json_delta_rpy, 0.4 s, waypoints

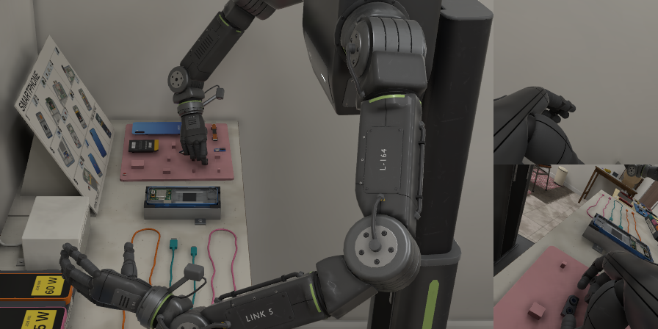R 280 -437 13, -21 4 -98, 9 100 2, 21, tips 13 16 90, 13 63 92, 5 36 62, -9 34 55, -18 34 49. L 510 270 249, 30 -94 17, -91 -34 -23, 81, tips 13 10 103, 18 -89 104, 3 -89 105, -11 -90 102, -24 -88 86. Base. Camera 450 1328 971, -13 -87 -48, -99 14 3

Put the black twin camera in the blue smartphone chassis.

{"right": {"position": {"x": 3.0, "y": 0.0, "z": 16.4}, "rotation": {"roll": -0.1, "pitch": 0.4, "yaw": 0.0}, "grip": 0.27, "thumb": {"thumb_x": -0.1, "thumb_y": -0.4, "thumb_z": 0.0}, "index": {"index_x": -0.1, "index_y": 0.0, "index_z": -0.1}, "middle": {"middle_x": 0.0, "middle_y": 0.0, "middle_z": 0.1}, "ring": {"ring_x": -0.1, "ring_y": -0.1, "ring_z": 0.0}, "little": {"little_x": 0.1, "little_y": -1.0, "little_z": 1.1}}, "left": {"position": {"x": 0.2, "y": -0.1, "z": -0.1}}, "base": {"forward": -0.1, "left": -0.1, "turn_left": 0.0}}
